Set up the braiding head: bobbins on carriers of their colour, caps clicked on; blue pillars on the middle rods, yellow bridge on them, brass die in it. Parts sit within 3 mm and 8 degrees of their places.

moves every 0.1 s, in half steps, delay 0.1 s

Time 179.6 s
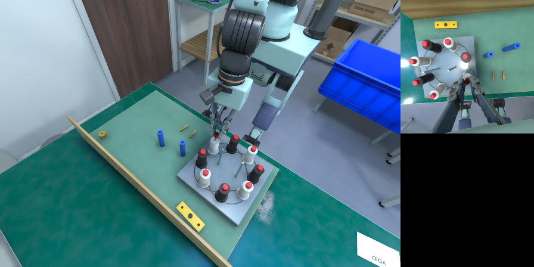C553 R521612329496600492413501549015e543469379

R499514498
R499518498501500502500
R500518500
R500520500
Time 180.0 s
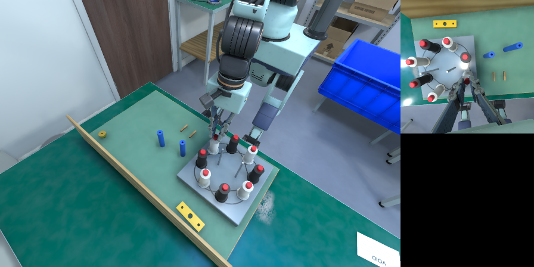C553 R521615329495600492413500549015e542470377

R500524500
R500522500
R500528500
R500528500
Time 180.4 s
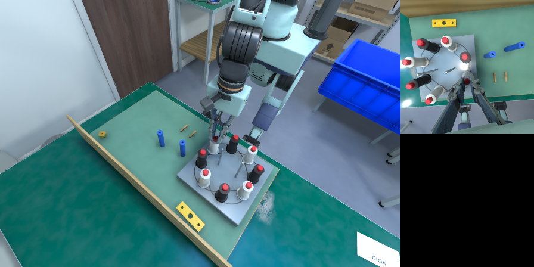C553 R521618329495599491413500549016e542472374

hold
hold
R501508502
R501498502
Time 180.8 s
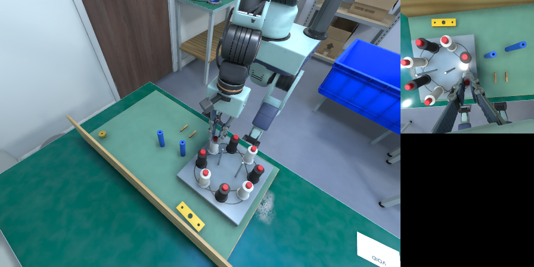C553 R521618329495600491413500549015e542472374

R501496502
hold
hold
R501496502500500500517
hold
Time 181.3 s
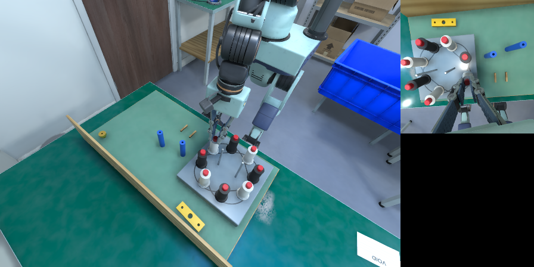C553 R521618329495600492413500549015e542472375

hold
hold
R499492498
R500478500
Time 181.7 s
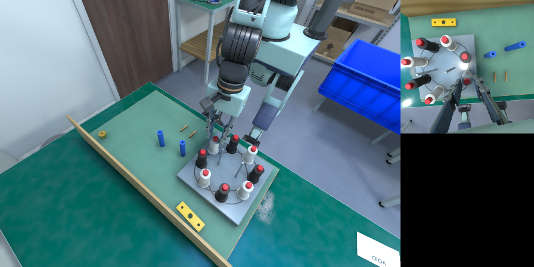C553 R521617329495600492413500549032e542472375

R489460499
R470444500500504500500
R446452497500510500500
R423484499499516498500
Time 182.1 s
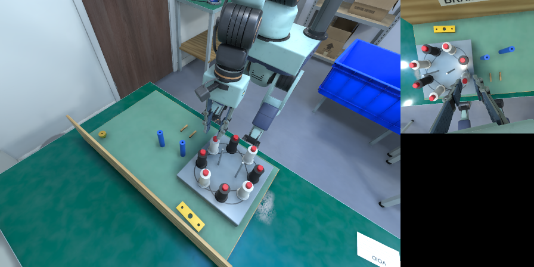C553 R517608329495599492414500551032e543468380

R411514499499518498500
R411526499500518500500
R427530498501516502500
R455538499
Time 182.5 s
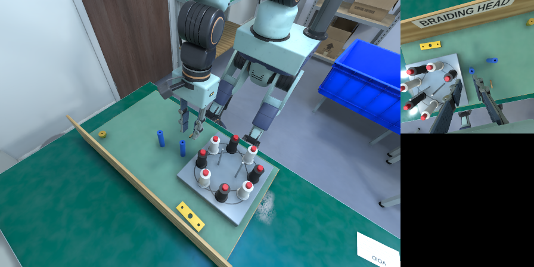C553 R497611328495600492422500562032e533474379

R479538501500504500500
R494528500
R499516498
hold
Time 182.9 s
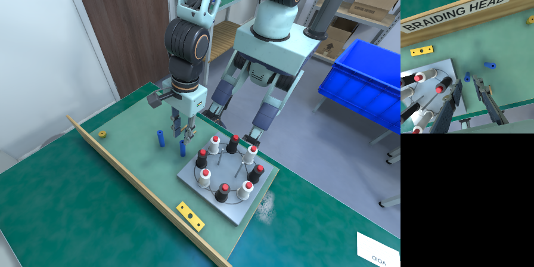C553 R494617328495600493423501564032e529477376

hold
hold
hold
R501512502
R503524501
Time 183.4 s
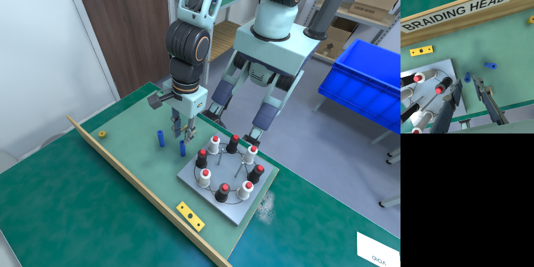C553 R494619328494600493423501564032e529478376

R502540499
R500546500
R500544500
R500532500
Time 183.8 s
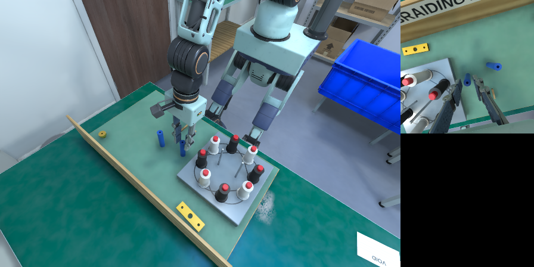C553 R495627329495600493423501564032e527482372

R500522500
R500514500
hold
hold
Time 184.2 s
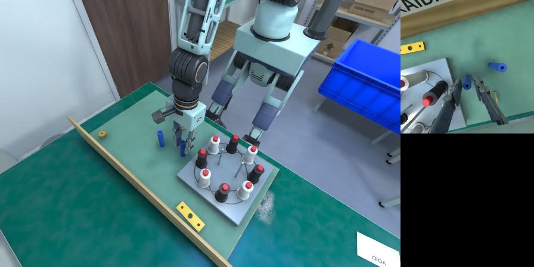C553 R495631328495600493423501564032e525486370

hold
R498500501500500500468
hold
hold
hold
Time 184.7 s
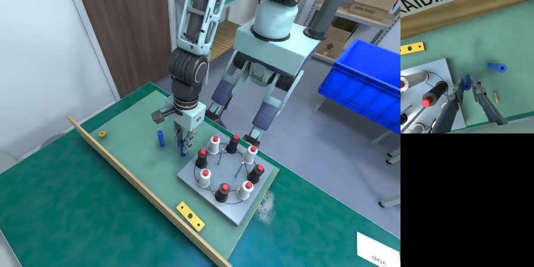C553 R494631328495600493423501564019e525486370

hold
hold
R502492499
R502476499
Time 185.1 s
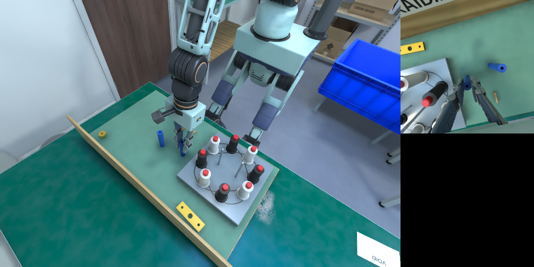C553 R495630328495600493423501564018e525485370

R502450499
R502422499
R511406494
R525402487500500500500
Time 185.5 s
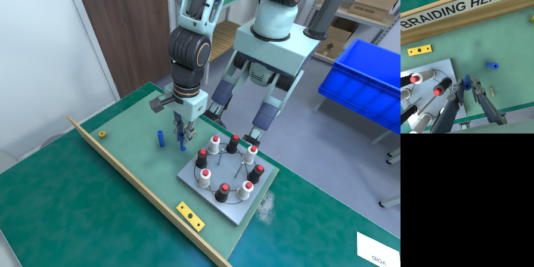C553 R495618328494600492423500564018e529479375

R545412476500502500500
R560426467502506499500
R573446460502508499500
R581460453500508500500
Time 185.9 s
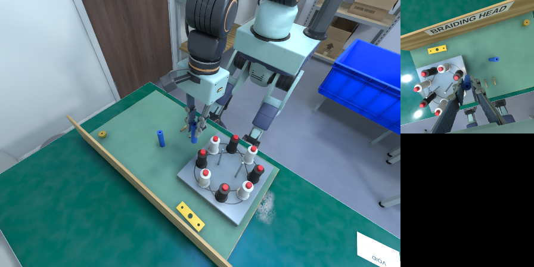C553 R507599322494600493425500566018e543468380

R589468450500508500500
R589472450501508497500
R585474452499506498500
R584476454499506498500
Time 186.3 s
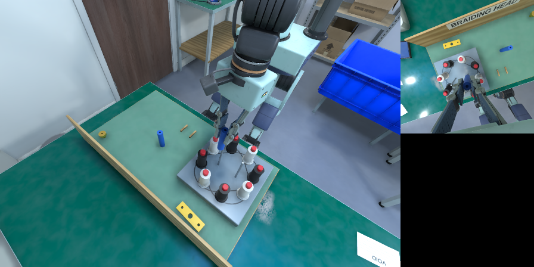C553 R524593312494600494429500570018e551466379

R571488461500506500500
R548510473500504500500
R525526487
R509524495
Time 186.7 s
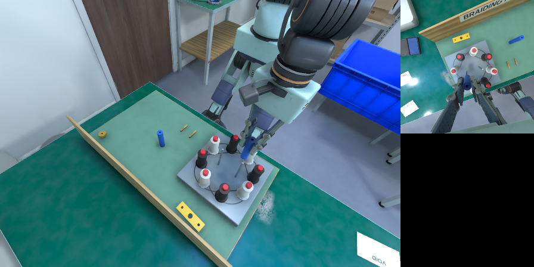C553 R537593305493600494431499573018e558467375

R502518499
R500510500
R498504501
R500502500
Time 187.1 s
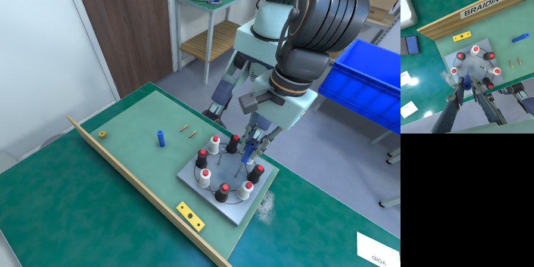C553 R538596305493600494431500573018e558468373

hold
hold
hold
R497506499
R497514499
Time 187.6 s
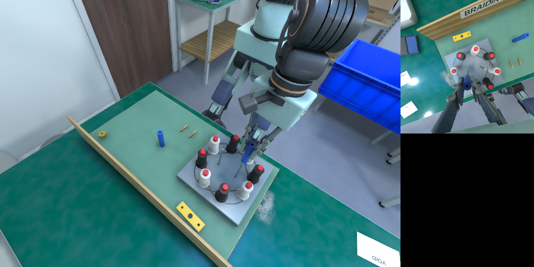C553 R538597305493600494431500573018e558468372

R497518499
R499522498
R500536500
R500554500
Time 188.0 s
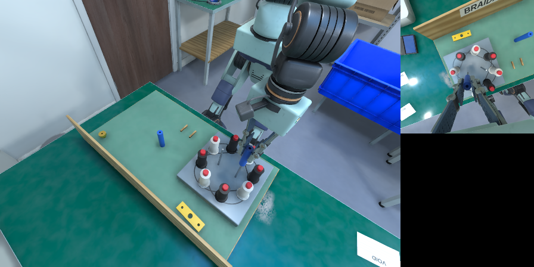C553 R537601304493600494431500573018e557470371

R500568500
R500576500
R500570500
R500560500
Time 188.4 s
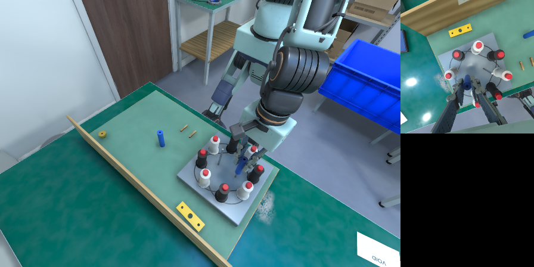C553 R537617304494600494431500573018e555478361

R500542500
R500524500
R500510500
hold
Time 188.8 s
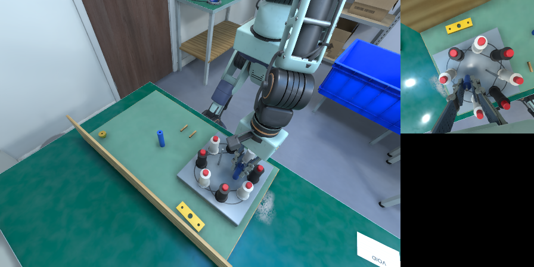C553 R537624304493600494431500573018e554482357

hold
R501502502500500500514
hold
R500502500
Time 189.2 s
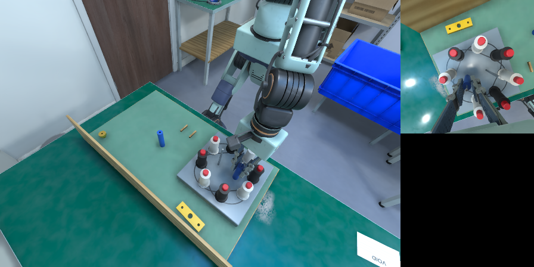C553 R538624305493600494431500573030e554482357

hold
R500490500
R500474500
R500448500e498470530
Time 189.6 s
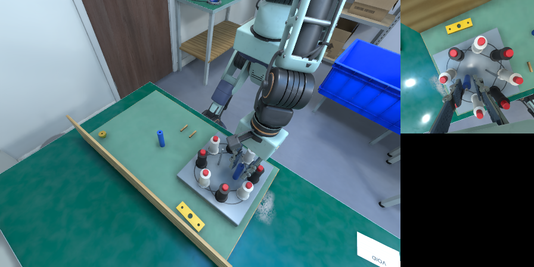C553 R537622305493600494431500573032e555481359

R500418500
R491402505
R480398511
R457418523
